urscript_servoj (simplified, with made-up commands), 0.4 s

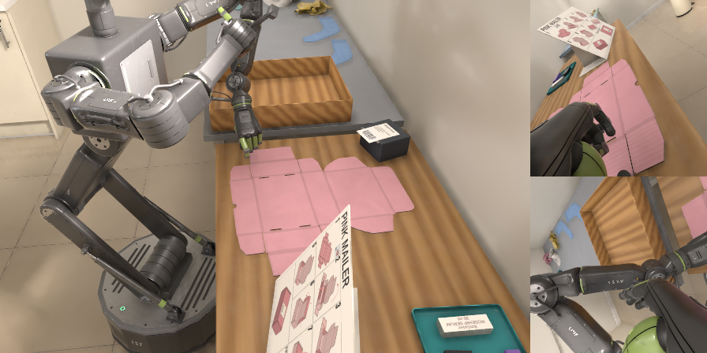R joints 99 22 -80 101 -35 48 -78, 310 152 1217, -67 73 17, 24 42 -87, 96, tips 15 -12 123, 21 106 124, 4 106 125, -13 107 122, -28 104 102. L joints -66 144 24 131 -24 -23 117, 345 99 832, 6 -12 -99, -49 86 -14, 29, tips 16 -16 107, 16 -77 108, 6 -44 74, -10 -40 66, -21 -39 60. Torso joints 397. Base. Camera 746 -954 1639, -24 74 -62, 96 28 -3
right: servoj([1.7365, 0.3909, -1.3980, 1.7664, -0.6038, 0.8387, -1.3544])
right: rq_move(0)
right: set_thumb([0.015, -0.012, 0.123])
right: set_index([0.021, 0.106, 0.124])
right: set_middle([0.004, 0.106, 0.125])
right: set_ring([-0.013, 0.107, 0.122])
right: set_little([-0.028, 0.104, 0.102])
left: servoj([-1.1563, 2.5132, 0.4111, 2.2873, -0.4159, -0.4042, 2.0408])
left: rq_move(178)
left: set_thumb([0.016, -0.016, 0.107])
left: set_index([0.016, -0.077, 0.108])
left: set_middle([0.006, -0.044, 0.074])
left: set_ring([-0.010, -0.040, 0.066])
left: set_little([-0.021, -0.039, 0.060])
set_torso([0.397])
set_base([0.000, 0.000, 0.0000])

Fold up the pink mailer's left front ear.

right: servoj([1.5829, 0.4336, -1.3818, 1.7313, -0.1179, 0.4490, -1.2349])
left: servoj([-1.1691, 2.5132, 0.4136, 2.2815, -0.4205, -0.4076, 2.0393])
left: set_index([0.016, -0.078, 0.107])
left: set_little([-0.021, -0.038, 0.059])
set_torso([0.400])
set_base([0.000, 0.000, 0.0001])
